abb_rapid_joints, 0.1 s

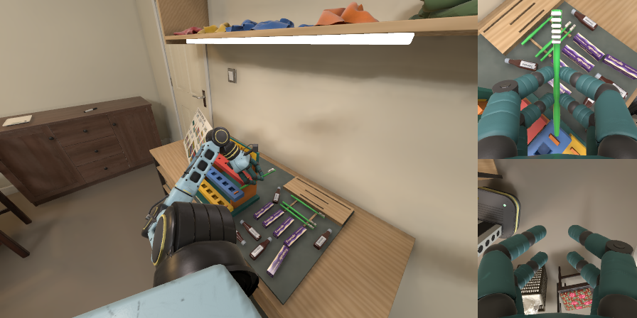R joints 20 115 -20 97 113 -89 72, 364 -527 316, 1 -2 -100, 27 -96 2, 24, tips 19 -20 131, 19 20 131, -19 20 131, -19 -20 131. L joints -27 38 68 108 85 -99 39, 319 534 214, 58 -30 -75, -47 -88 -1, 2, tips 19 8 130, 19 -10 131, -19 -10 130, -19 9 130. Torso joints 708. Base. Head 70 34. Camera 81 83 647, 28 78 -56, 94 -34 0
T_ROB_R: MoveAbsJ [20.4,115.1,-19.5,97.1,112.7,-89.0,72.3], vmax, fine, tool0;
T_ROB_R: g_MoveTo 23.9;
T_ROB_R: Set_thumb [18.7,-20.0,130.7];
T_ROB_R: Set_index [18.6,20.1,131.2];
T_ROB_R: Set_middle [-18.6,19.9,130.9];
T_ROB_R: Set_ring [-18.6,-20.3,130.6];
T_ROB_L: MoveAbsJ [-27.0,37.7,67.8,108.4,84.7,-99.3,38.8], vmax, fine, tool0;
T_ROB_L: g_MoveTo 2.1;
T_ROB_L: Set_thumb [18.7,8.3,129.8];
T_ROB_L: Set_index [18.6,-10.0,130.7];
T_ROB_L: Set_middle [-18.6,-9.9,130.3];
T_ROB_L: Set_ring [-18.6,8.6,130.0];
Set_torso [707.8];
Set_base [0.0,0.0,0.0];
Set_head [70.2,34.1];

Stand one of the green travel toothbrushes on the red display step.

T_ROB_R: MoveAbsJ [20.4,115.1,-19.5,97.1,112.7,-89.0,72.4], vmax, fine, tool0;
T_ROB_R: g_MoveTo 24.1;
T_ROB_R: Set_index [18.6,20.2,131.1];
T_ROB_R: Set_ring [-18.6,-20.9,130.6];
T_ROB_L: MoveAbsJ [-29.8,34.7,78.8,105.3,90.3,-98.3,38.1], vmax, fine, tool0;
T_ROB_L: g_MoveTo 0.0;
T_ROB_L: Set_thumb [18.7,-13.7,117.8];
T_ROB_L: Set_index [18.6,25.6,105.3];
T_ROB_L: Set_middle [-18.6,24.2,106.1];
T_ROB_L: Set_ring [-18.6,-24.3,107.1];
Set_base [0.0,-0.1,0.0];
